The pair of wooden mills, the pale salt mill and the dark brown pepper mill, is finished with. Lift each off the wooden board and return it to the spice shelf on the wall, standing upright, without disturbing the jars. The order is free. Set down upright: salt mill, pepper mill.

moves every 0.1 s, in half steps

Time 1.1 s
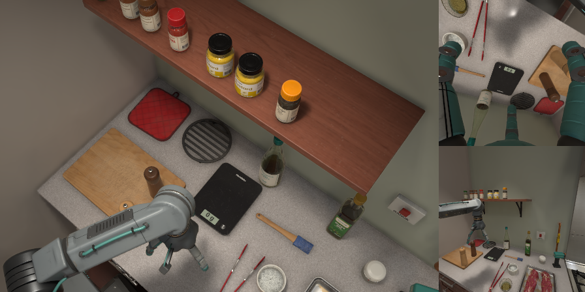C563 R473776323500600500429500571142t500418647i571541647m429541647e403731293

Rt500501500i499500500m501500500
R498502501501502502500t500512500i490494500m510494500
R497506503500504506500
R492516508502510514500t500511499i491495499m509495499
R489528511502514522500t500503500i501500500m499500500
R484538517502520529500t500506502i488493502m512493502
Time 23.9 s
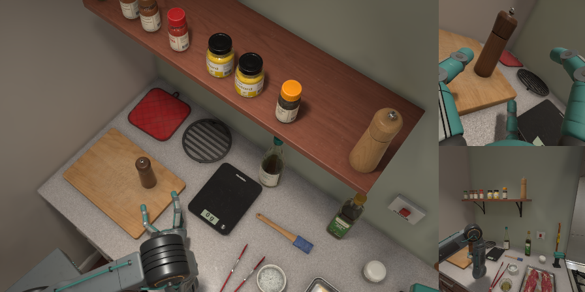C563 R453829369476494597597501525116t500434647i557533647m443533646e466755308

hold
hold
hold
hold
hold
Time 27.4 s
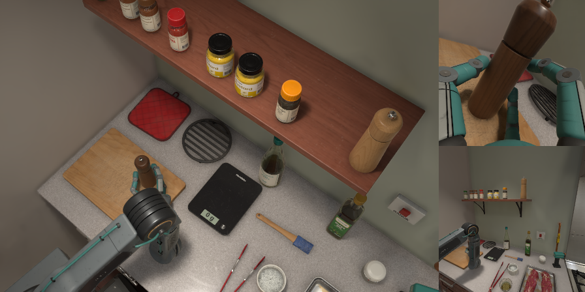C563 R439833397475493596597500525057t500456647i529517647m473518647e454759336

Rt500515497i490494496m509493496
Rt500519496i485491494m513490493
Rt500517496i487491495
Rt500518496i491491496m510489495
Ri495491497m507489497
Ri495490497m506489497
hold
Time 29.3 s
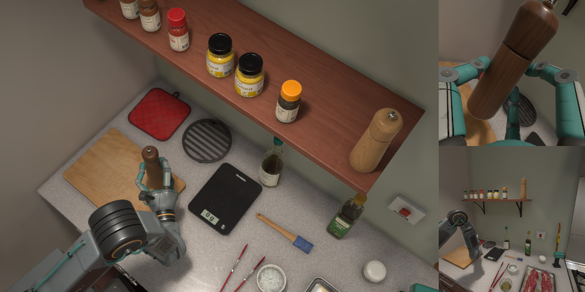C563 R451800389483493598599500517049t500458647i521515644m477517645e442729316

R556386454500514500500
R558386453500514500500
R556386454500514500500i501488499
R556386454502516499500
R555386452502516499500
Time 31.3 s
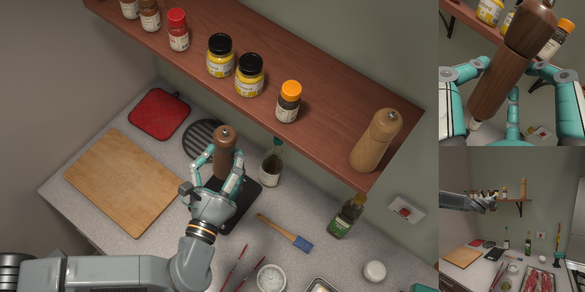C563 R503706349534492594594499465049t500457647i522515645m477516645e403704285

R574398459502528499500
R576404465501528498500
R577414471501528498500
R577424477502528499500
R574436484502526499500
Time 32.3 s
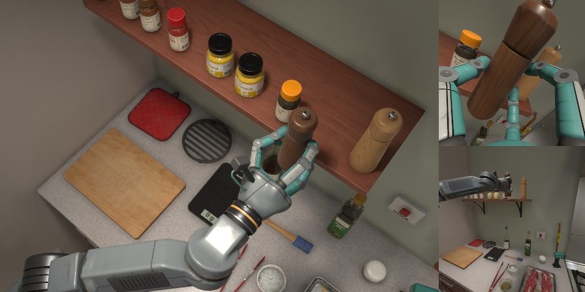C563 R534676339564492576576498435049t500457647i522515645m477516645e421710286

R523486500
R515492500
R508496500500502500500
hold
hold
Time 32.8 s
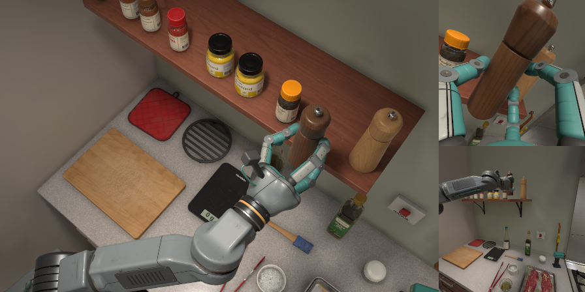C563 R538674339568491573573498432049t500457647i522515645m477516645e425712287

hold
R504498507
R512498515
R527498530
R541500543
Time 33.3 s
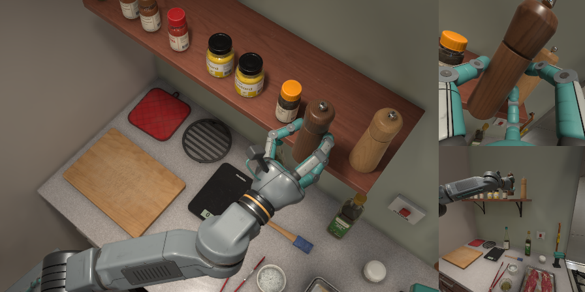C563 R541674343568491573573498432049t500457647i522515645m477516645e428713288

R549502551499502502500
R552508554497502503500
R546518548
R535526538
R521528523500500500500
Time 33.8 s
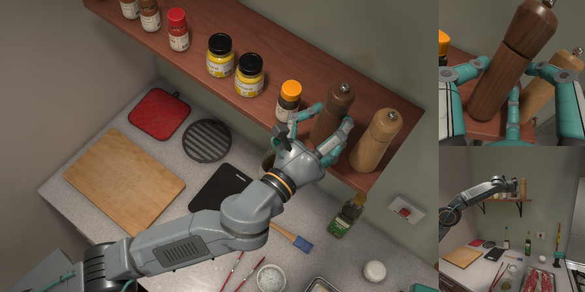C563 R551677352568494573573498431049t500457647i522515645m477516645e443724295

R508526512
R501520504
R498514499
hold
hold
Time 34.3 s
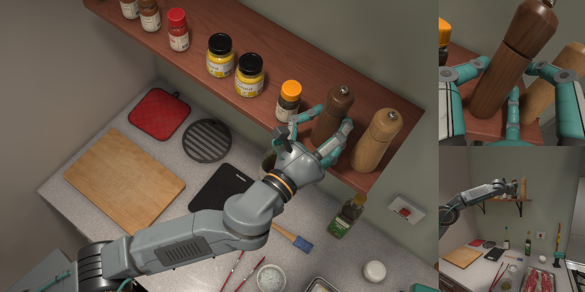C563 R552681354568494573573498432049t500457647i522515645m478516645e441722295

hold
hold
R500498500500500500500
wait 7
Rt500519495i499491498m503490497
Rt500509498i500496499m501495499
Rt500499500i501500500m499500500
Rt500497500i502501500m498501500
Rt500496500i504502500m496502500
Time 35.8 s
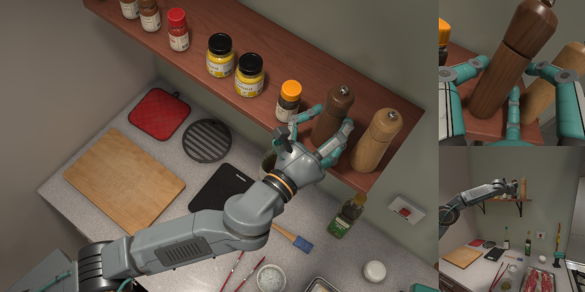C563 R552681354568493573573499432052t500455647i523516645m477517645e441722295

Rt500489500i518509501m482508501
Rt500488500i520510501m479509501
Rt500494500i516507501m484506501
Rt500503499
Rm498500500
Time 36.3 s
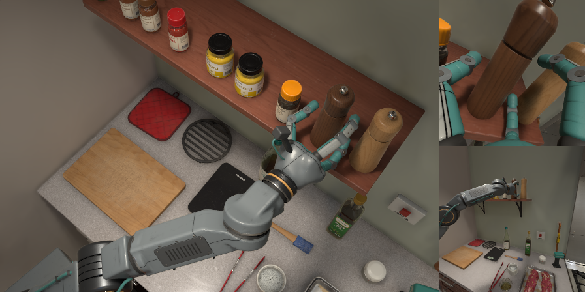C563 R552681354568494573573499432086t500445647i542525646m457525647e441722295

Rt500505500
Rt500502500
hold
hold
R495500495t500498500i502501500m498501500
R486502487498500501500
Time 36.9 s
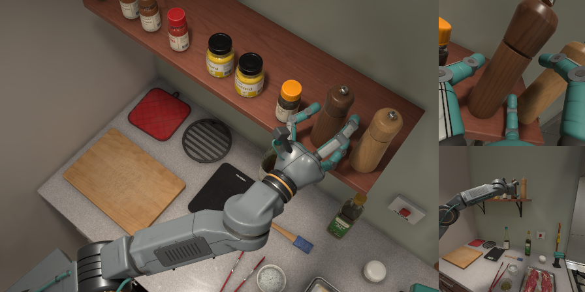C563 R552681354568494573573499432084t500450646i543525646m457525647e440722295

R469502469m498501500
R452500451t500495500i505503500m495503500
R432498431t500493500i506504500m493503500
R422498419
R423500423
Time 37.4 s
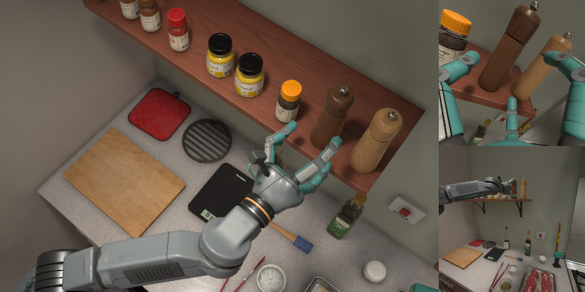C563 R540681341568494573573498431100t500442646i550529646m450529647e425712288

R434500433m499501500
R452500451i501500500
R468498467
R483498484
hold
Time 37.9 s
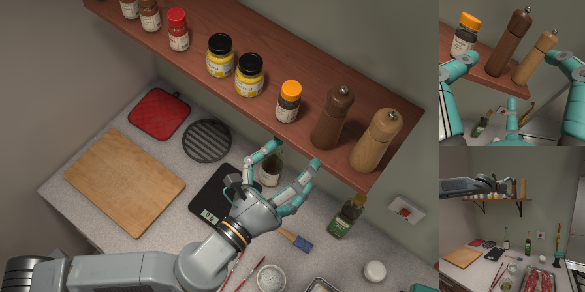C563 R531682332568494573573498432101t500441646i551529646m449529647e413707284

hold
hold
hold
hold
hold
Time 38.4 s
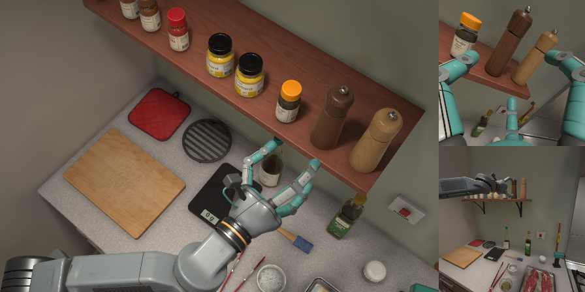C563 R531681332568494573573498432101t500441646i551529646m449529647e413707284

hold
hold
hold
hold
hold
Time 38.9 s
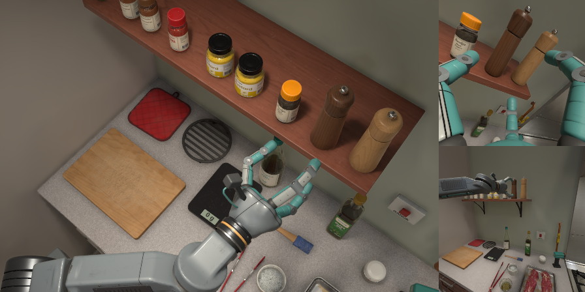C563 R531681332568494573573498432101t500441646i551529646m449529647e413707284

done
